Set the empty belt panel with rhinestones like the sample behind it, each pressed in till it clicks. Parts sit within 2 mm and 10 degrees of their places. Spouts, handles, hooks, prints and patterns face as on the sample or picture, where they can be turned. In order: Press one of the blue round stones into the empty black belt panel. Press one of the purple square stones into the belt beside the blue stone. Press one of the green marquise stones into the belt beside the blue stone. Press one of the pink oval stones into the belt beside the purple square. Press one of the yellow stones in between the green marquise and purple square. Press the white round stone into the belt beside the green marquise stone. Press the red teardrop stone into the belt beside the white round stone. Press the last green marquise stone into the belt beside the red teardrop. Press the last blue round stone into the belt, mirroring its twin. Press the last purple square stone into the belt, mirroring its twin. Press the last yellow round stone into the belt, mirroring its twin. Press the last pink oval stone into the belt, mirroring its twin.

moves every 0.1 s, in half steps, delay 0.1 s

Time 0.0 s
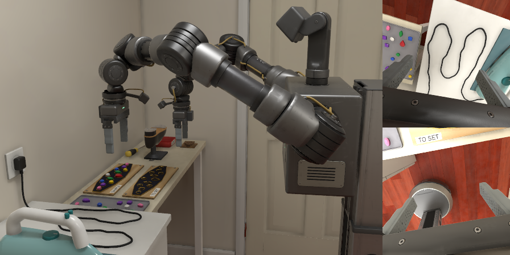C515 R486619656500600500518500598110e536533688 L441593554500600500482500402110e491520514

hold
B500500495
B500500482
R501500502 B500500465
R504500505 L502498506 B500500449
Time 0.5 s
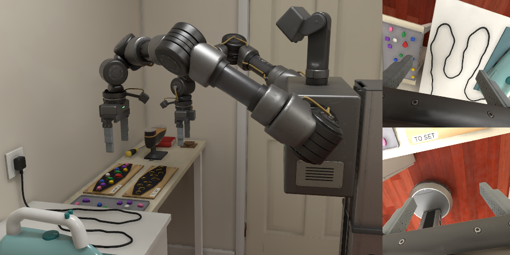C515 R489619659500600500521500598110e538533689 L441593559500600500479500402110e490520516

B500500440
R504500505 L504498505 B500500435
L501500502 B500500437
L500500497 B500500443
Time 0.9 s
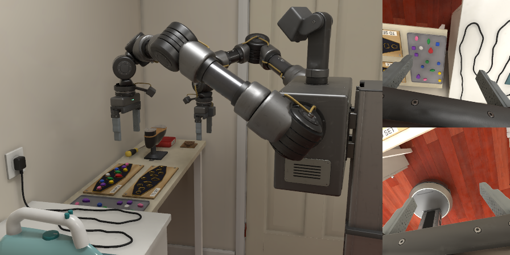C515 R511620679500600500539500592110e563533697 L445593589500600500461500408110e485520536

B500500454
B500500469
R498500497 L498500497 B500500485
R495500496 L495500494 B501500493
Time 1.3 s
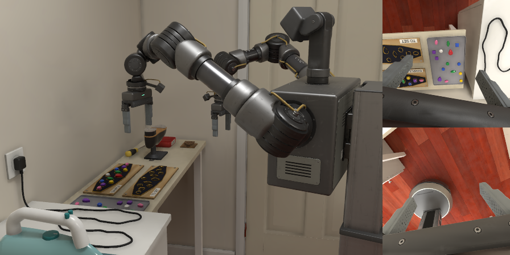C515 R528619689500600500550500586110e585533701 L451593608500600500449500414110e484520553

B503500488
B506500477
R502502503 L504500505 B509500466
R505502506 L504500509 B511500455
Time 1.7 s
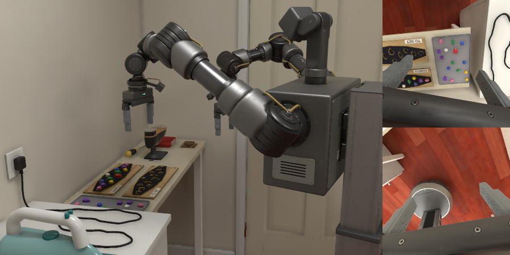C515 R532619692500600500554500584110e589533702 L451593614500600500445500416110e482520557

B513499446
R503500500 L502500503 B515499439
B516499435
B518499429
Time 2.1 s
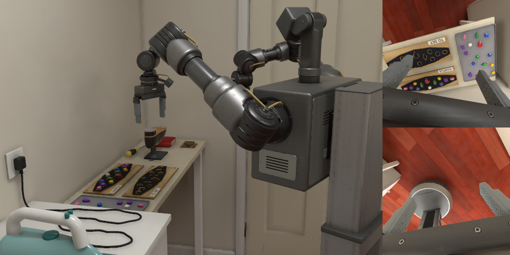C515 R552619705500600500568500573110e608533705 L459593643500600500432500427110e480520579

R503500500 B519499425
B519499422
B519498423
B519498424
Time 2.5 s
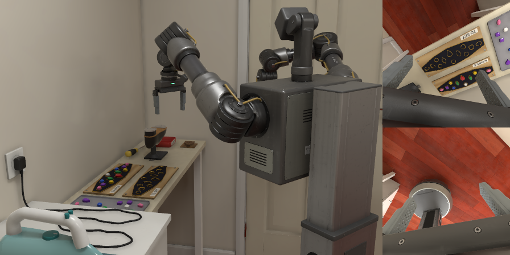C515 R586620718500600500585500553110e643533702 L480593683500600500415500447110e484520619

B518498427
R499498498 B517499430
B516499436
B514499442
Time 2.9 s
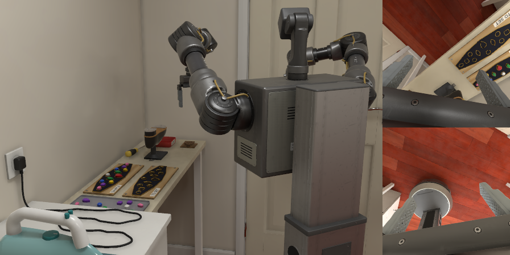C515 R615619721500600500594500533110e667533693 L504593709500600500406500467110e494520646

B512499449
B510499460
R496498498 L496498495 B508499469
B505499480
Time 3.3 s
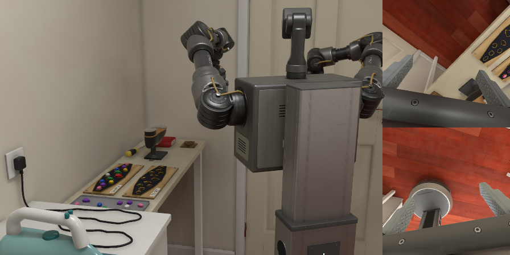C515 R632620720500600500598500522110e679533687 L520593722500600500402500478110e502520659

B503499490
R496498498 L496500498
hold
hold
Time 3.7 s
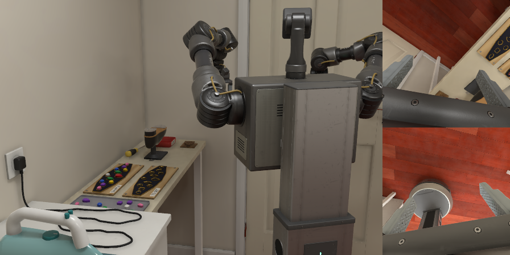C515 R635619720500600500598500519110e682533685 L523593724500600500402500481110e504520663

R500500500
hold
hold
hold
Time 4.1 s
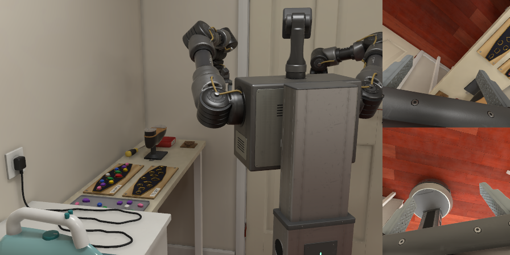C515 R635620720500600500598500519110e682533685 L523593724500600500402500481110e504520663

L490506490500504500460 B500500500
L477512480500508500460
L462520466500512500460
L448528455500514500460
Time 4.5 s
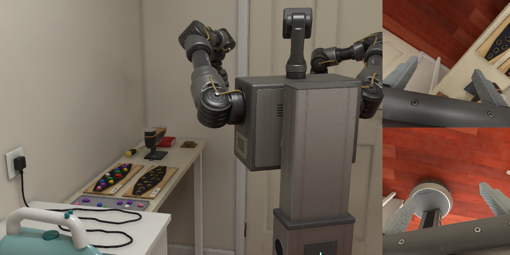C515 R635620720500600500598500519110e682533685 L519596720500600500401500486080e496520661

L433536443500516500460
L423542433500516500465e391504460
L421544430499516498500e396506453
L422544431499516498500
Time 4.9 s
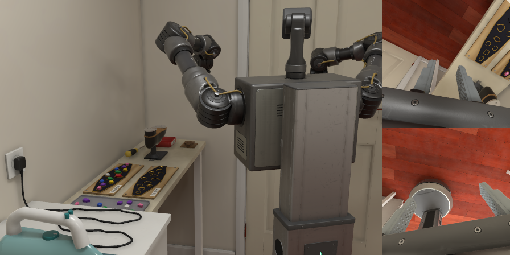C515 R634619720500600500598500519110e682533685 L503604707500600500400500498031e473521653

L421544430500518500500
L421544430500518500500
L418546429500516500500
L419546431498516501500e426524443
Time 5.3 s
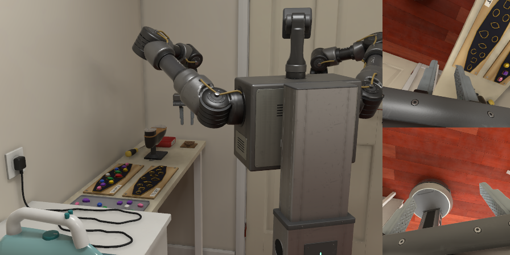C515 R634619720500600500598500519110e682533685 L488613694500600501400500509031e458524645

L421546430498516501500e430524438
L424544430500516500500e433530436
L422544431500516500500e430544432
L419544431498516501500e432556431
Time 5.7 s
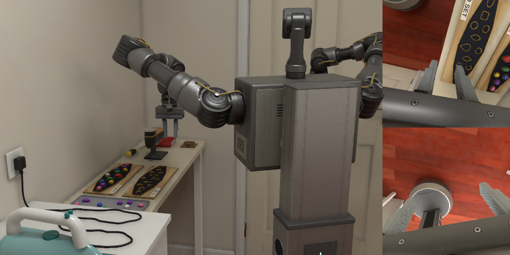C515 R634619720500600500598500519110e682533685 L469624677500600501403500523031e439533628

L418546429498516501500e437554425
L422544431500516500500e448548422
L422544431500516500500e455546418
L421546430498518501500e460550418
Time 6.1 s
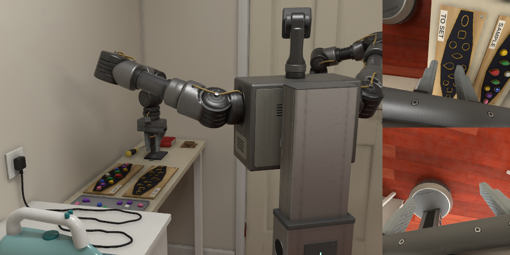C515 R634619720500600500598500519110e682533685 L454633664500600500406500533031e429541615

L422544431498518501500e464552414
L422544431500516500500e469564410
L422544431500516500500e477568414
L419546431500516503500e483572415
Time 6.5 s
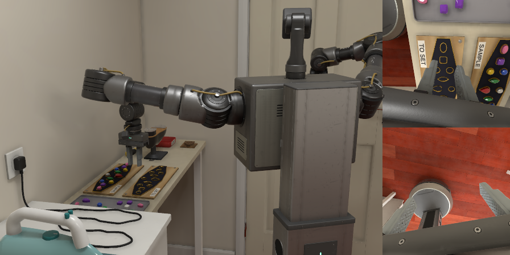C515 R634619720500600500598500519110e682533685 L437642649501600500411501545031e421554596

L421546430500516503500e490570417
L422546431500516500500e497560424
L426544436500516500500
L432542441500516503500
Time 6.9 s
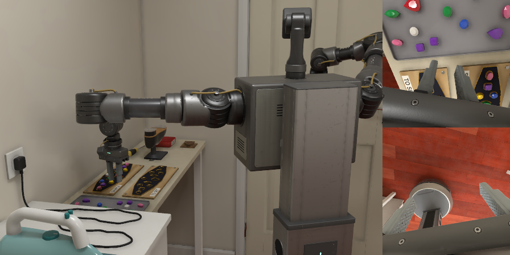C515 R634619720500600500598500519110e682533685 L420652634501600500417501555031e419568578

L442542451500518503500
L456542463501518502500
L472534476501514502500
L482526486498510501500
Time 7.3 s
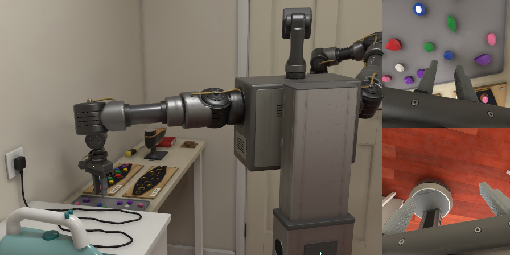C515 R634619720500600500598500519110e682533685 L409661624501600500424500565031e420574569

L491512494
L499504498
hold
hold
